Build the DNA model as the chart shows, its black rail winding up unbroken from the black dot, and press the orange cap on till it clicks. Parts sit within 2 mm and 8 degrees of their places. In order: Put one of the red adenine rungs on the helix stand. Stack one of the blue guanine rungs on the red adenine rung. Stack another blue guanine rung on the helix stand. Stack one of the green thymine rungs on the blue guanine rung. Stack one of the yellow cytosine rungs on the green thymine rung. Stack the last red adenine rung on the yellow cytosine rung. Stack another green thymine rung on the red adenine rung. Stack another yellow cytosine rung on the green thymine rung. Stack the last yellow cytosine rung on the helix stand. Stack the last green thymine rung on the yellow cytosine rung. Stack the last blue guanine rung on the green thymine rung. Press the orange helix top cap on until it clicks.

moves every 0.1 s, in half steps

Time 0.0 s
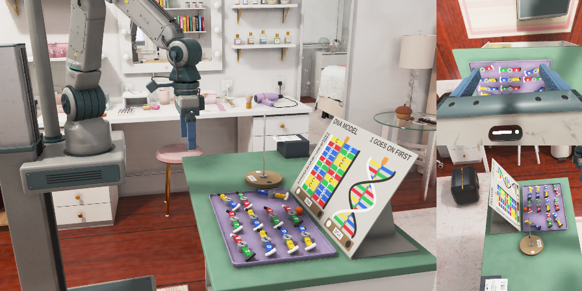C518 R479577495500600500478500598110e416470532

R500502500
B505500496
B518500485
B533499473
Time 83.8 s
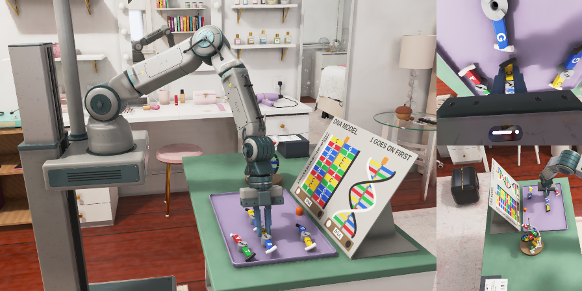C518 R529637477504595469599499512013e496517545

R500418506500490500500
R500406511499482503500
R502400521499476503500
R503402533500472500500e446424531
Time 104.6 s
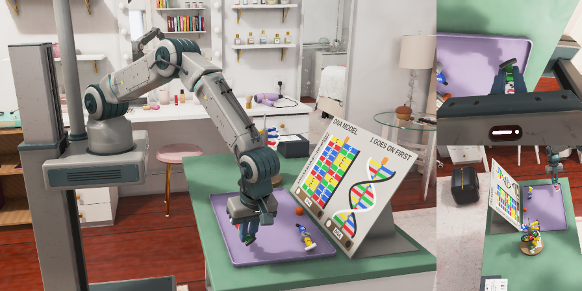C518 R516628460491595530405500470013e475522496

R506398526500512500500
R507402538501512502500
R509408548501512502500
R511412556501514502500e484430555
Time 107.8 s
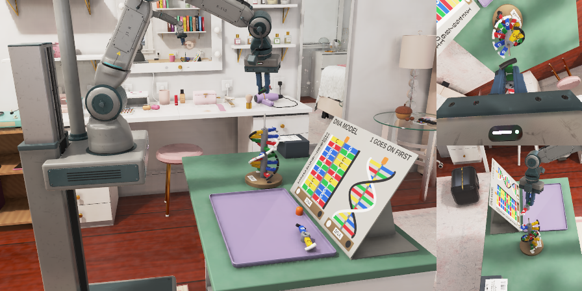C518 R541559576511595529406500535013e451473558

R496564495
R497576499
R499570498
R499554498
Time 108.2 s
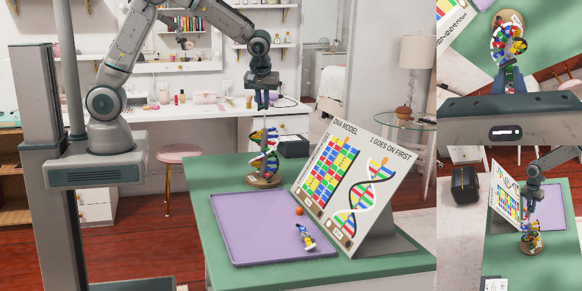C518 R540572575510595529406500535013e456475558

R498540501
R498528501
R500520500
R500512500
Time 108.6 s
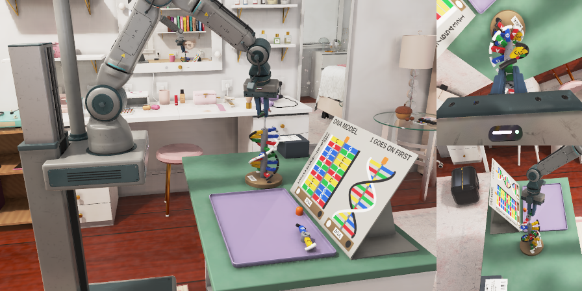C518 R540579575511595529406500535013e459477558

hold
hold
hold
R500526500
R500550500
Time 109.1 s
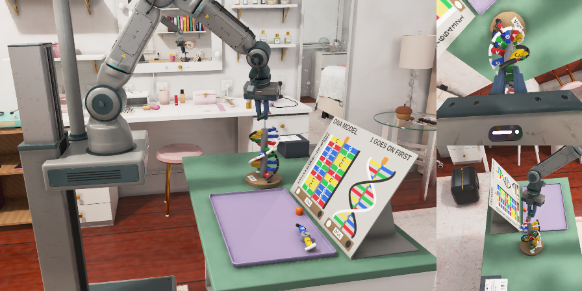C518 R540583575511595529406500535013e460478558

R500554500
R499542498
R499528498
R500520500
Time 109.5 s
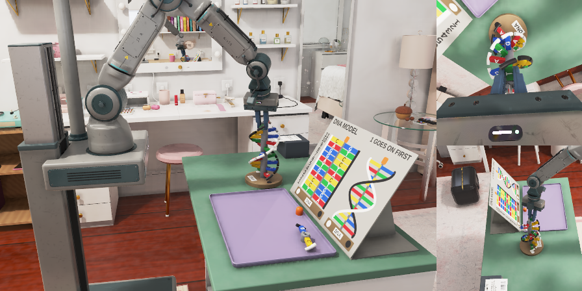C518 R540591575511595529406500535013e464480557

hold
hold
hold
R500502500500500500513
R500500500
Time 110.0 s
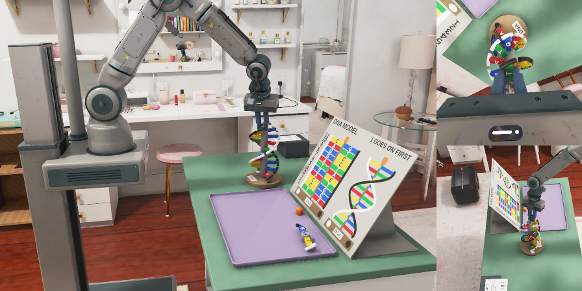C518 R540591575511595529406500535015e465481557

hold
hold
hold
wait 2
R499476498
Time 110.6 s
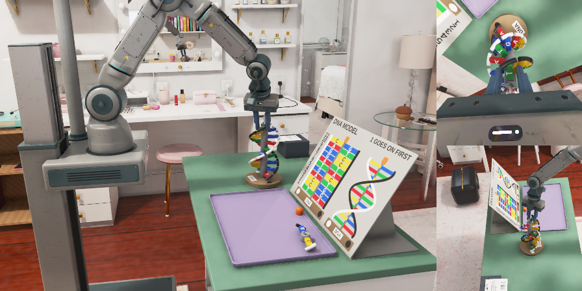C518 R540591575510595529406500535026e465481557

R496450491
R489442457500498500500
R485452422500494500500
R492476397500492500500
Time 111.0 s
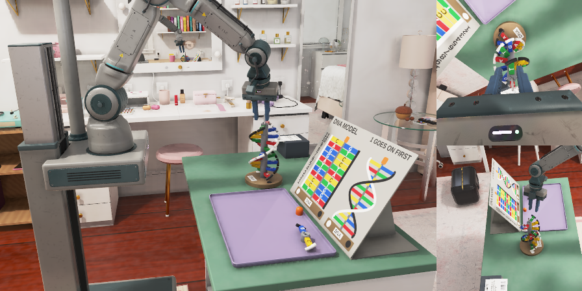C518 R538579564510595530405500532026e458477554

R498502392500490500500
R509528397500490500500
R517544400500490500500
R520554403500490500500e548536460
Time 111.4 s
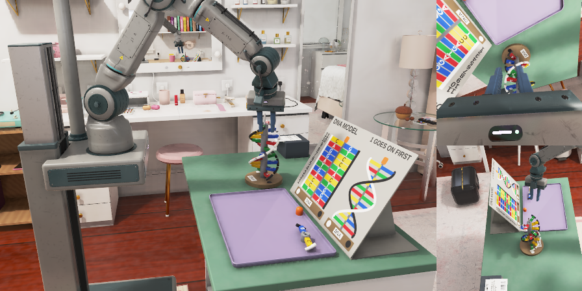C518 R540585541508595531403500525026e463480545

R521558406500490500500
R524562412500490500500
R526564411499490498500
R526566413499490498500
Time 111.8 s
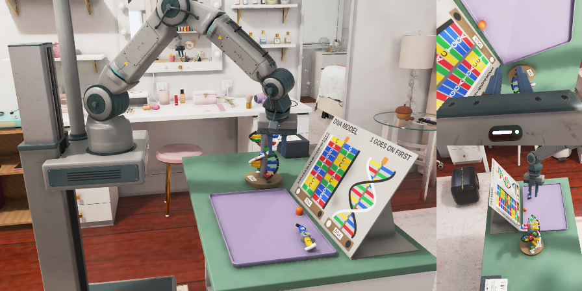C518 R545598522505595531401500517026e474491534

R526566413498490501500
R526564411498490501500
R526562411499490498500
R525560409499490498500
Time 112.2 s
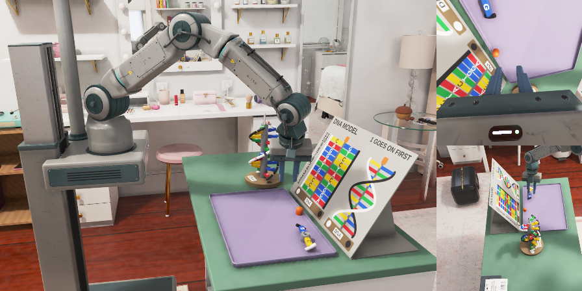C518 R550612503502595531400500509026e483507522

R524558407499490498500
R525556405499492498500
R523550406500492500500
R521544411500490500500
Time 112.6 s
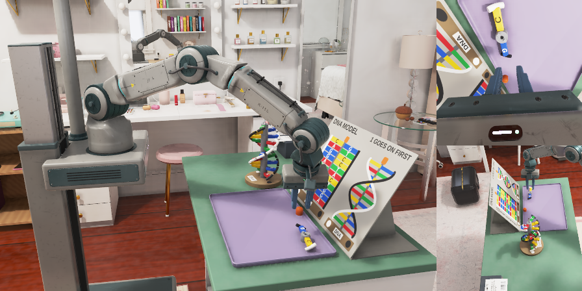C518 R555623482500595532400499502026e488527510

R519536416499490498500
R515524433499492498500
R508516453499494498500
R505510476
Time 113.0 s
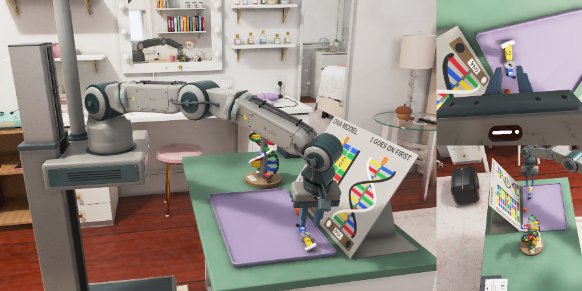C518 R557628469499595531400500496026e489550502

hold
hold
hold
R500528500
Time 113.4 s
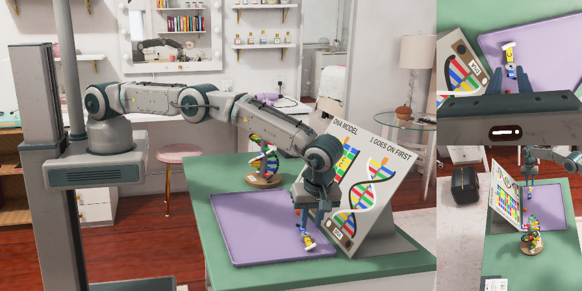C518 R557628469499595531400500496026e489552501

R498554501
R500560500
R502546499
R500534500
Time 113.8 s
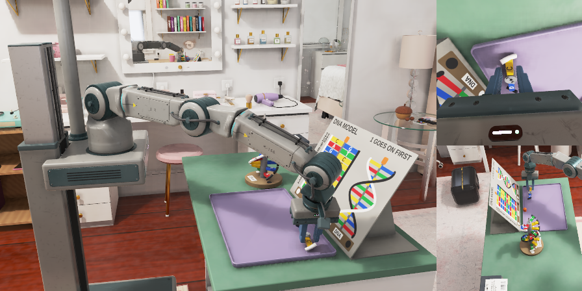C518 R557639470499595531400500496026e489561501

R500524500
R500514500
hold
hold
R500502500500500500474
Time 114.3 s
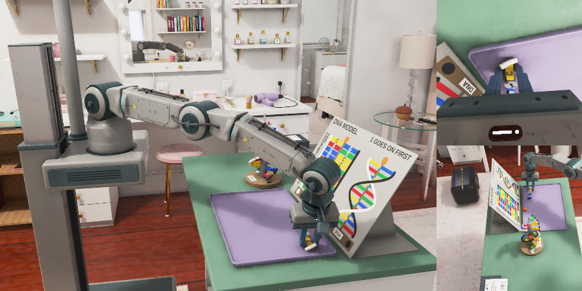C518 R557641470499595531400500496026e489564501

hold
hold
hold
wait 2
R502474499
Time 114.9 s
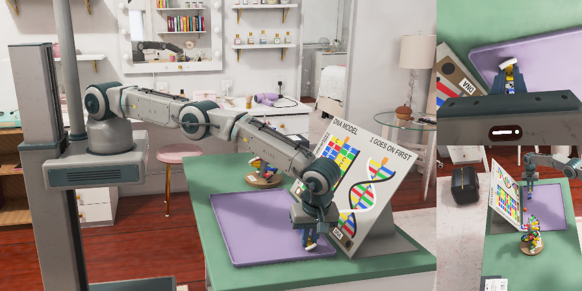C518 R557641469499595531400500496013e489564501

R503444501500504500500
R500414506500518500500
R498400516501532502500e493362518
R499394529501546502500
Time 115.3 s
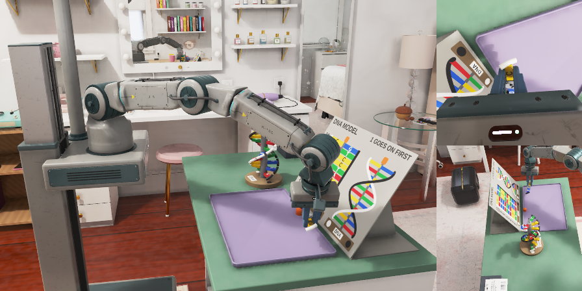C518 R557628470502595531400500505013e488543503

R497400540501554502500
R495406550500558500500
R494410559500558500500
R494416568501556502500
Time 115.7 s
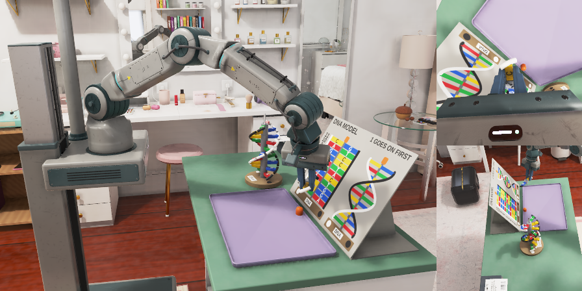C518 R557603481516595527413501550013e482513513

R492424573501556502500
R489430578501556502500
R489432583501558502500
R491438586501558502500e459430593
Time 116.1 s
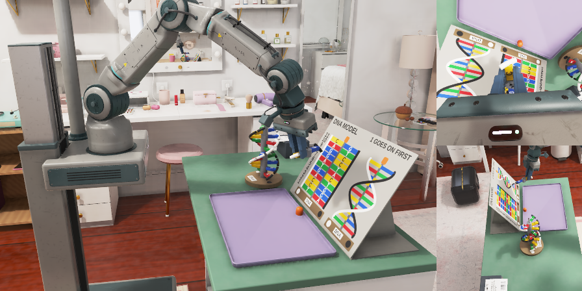C518 R555589495524595519437500578013e474492530

R489442587501556502500e457438594
R488448590503556501500e454446591
R486450590500558500500
R487456592501558502500
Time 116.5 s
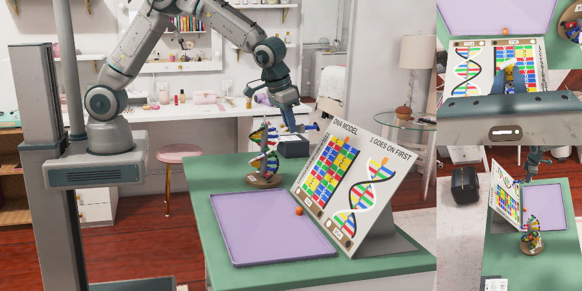C518 R553575517531595506482500598013e464480550

R486460595501558502500
R485464598501558502500
R485466598501558502500
R483472600501558502500
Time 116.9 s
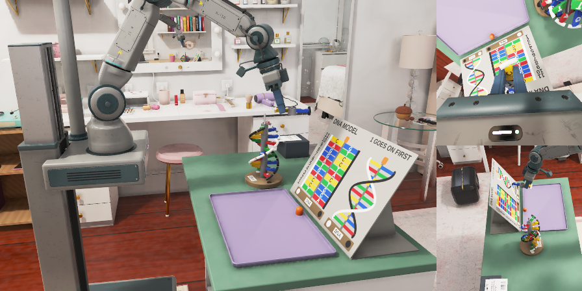C518 R550566538530595492525500597013e455475567

R483476600500558500500
R482480603500560500500
R482482603501560502500e481512578
R483486605501558502500e488520579
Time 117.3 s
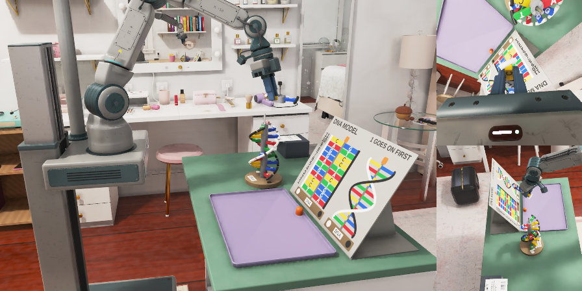C518 R546560560524595480564500577013e449476583

R481492605501558502500
R482496597500558500500
R484500585500556500500
R487504566501550502500
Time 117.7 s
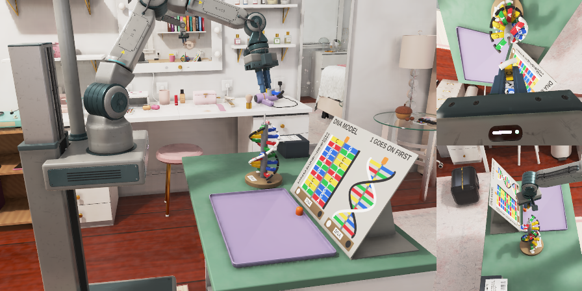C518 R542558581514595472590500544013e448482598

R490504548501538502500
R495502524500520500500
R499502507500506500500
hold
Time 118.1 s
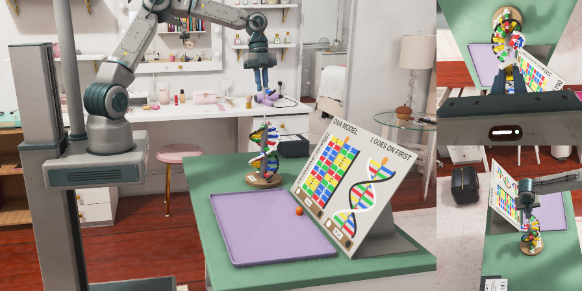C518 R541558588508595470596500527013e450486603

hold
hold
R498530501
R497558503
